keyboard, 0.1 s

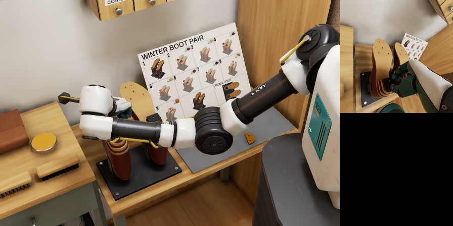R -207 907 927, 0 100 0, 26 0 97, 14, tips 15 32 125, 24 61 126, 6 61 125, -10 40 66, -21 40 59. Base. Camera 1912, -3 68 73, 100 4 0

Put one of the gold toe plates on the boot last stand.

> d2 r5 w4 q2 z20 thumb 0 -6 0 index 0 6 0 middle 0 6 0
